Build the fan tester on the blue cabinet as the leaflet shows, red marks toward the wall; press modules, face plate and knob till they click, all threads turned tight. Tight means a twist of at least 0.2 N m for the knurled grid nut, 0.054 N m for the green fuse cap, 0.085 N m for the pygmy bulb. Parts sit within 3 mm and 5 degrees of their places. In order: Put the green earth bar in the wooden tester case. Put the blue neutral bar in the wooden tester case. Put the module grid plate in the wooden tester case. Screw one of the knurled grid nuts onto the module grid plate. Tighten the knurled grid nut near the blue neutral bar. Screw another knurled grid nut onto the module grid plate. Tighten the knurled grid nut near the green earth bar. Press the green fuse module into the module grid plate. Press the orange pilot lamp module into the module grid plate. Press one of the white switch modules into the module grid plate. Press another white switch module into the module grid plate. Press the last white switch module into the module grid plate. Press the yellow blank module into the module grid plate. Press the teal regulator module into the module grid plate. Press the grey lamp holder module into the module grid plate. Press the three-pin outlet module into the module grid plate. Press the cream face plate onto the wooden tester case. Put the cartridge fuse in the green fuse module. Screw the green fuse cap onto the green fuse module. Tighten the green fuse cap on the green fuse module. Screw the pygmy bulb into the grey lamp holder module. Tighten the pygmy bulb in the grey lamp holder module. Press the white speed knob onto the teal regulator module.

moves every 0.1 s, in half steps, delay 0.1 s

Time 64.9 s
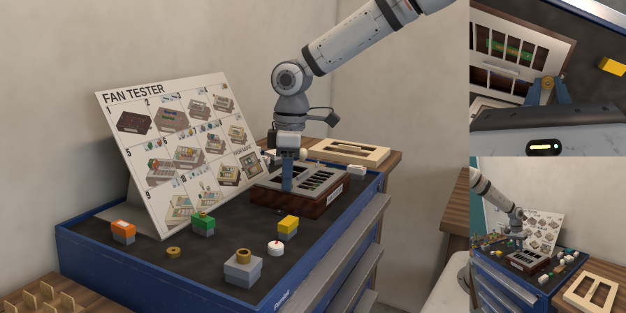C518 R529581459500600500480500402024e601475425

R502500501500502500500
hold
hold
R502500501500474500510
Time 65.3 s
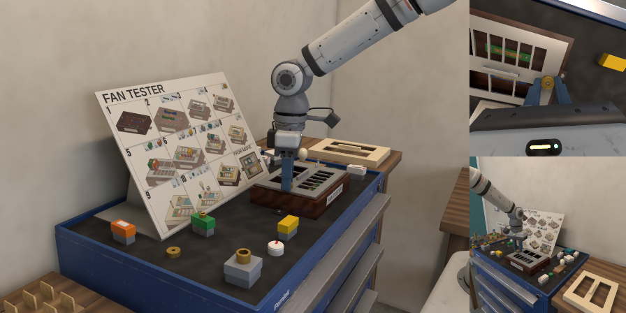C518 R529581459500600500478500402024e601475425

R502500501500444500508
R502500501501414498500
R502500501501394498500
R500500500500386500500
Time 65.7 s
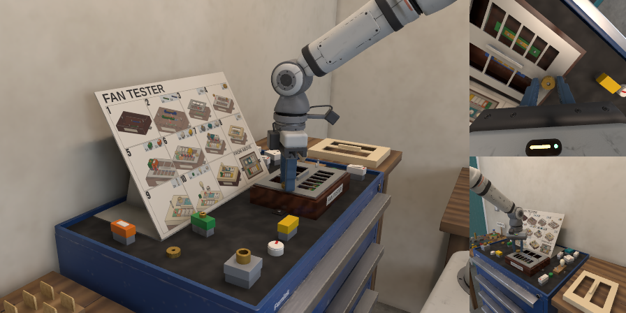C518 R529581459501600501533501406032e601475424

R502500501500384500500
R502498501500384500500
R500498500500384500500
R500500500500384500500
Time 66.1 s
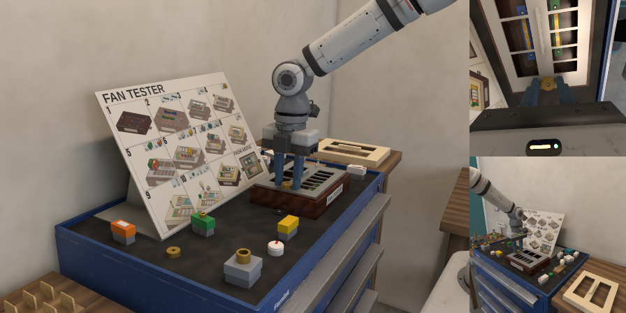C518 R529581459500600501592500461032e601475424

R500500500500384500500
R500500500500384500500
R500500500501384498500
R500500500501384498500
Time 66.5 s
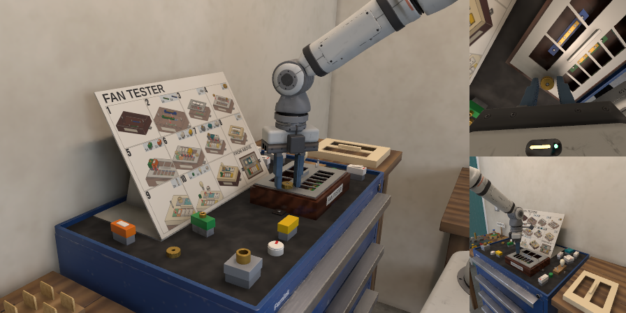C518 R529581459500600501590500543032e601475424

R500500500500384500500
R500500500498384499500
R500498500500384500500
R497498500500384500500
